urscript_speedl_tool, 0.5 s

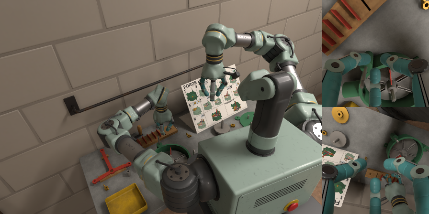R 166 487 721, 0 100 0, -95 0 -32, 31, tips 0 -24 147, 20 12 147, -20 12 147. L -55 745 808, 0 100 7, 94 -2 34, 19, tips 0 18 146, 15 -8 146, -15 -9 147. Base. Camera 876, -6 59 81, 100 10 0

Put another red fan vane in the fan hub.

speedl(in_tool([0.000, 0.000, 0.000, 0.00, 0.00, 0.00]), a=5) # right
rq_move(197) # right
set_thumb([0.000, 0.000, 0.000]) # right
set_index([0.000, 0.000, 0.000]) # right
set_middle([0.000, 0.000, 0.000]) # right
speedl(in_tool([0.149, -0.002, 0.104, 0.03, 0.01, -0.19]), a=5) # left
rq_move(222) # left
set_thumb([0.000, 0.000, 0.000]) # left
set_index([0.000, 0.000, 0.000]) # left
set_middle([0.000, 0.000, 0.000]) # left
set_base([0.000, 0.000, 0.000])
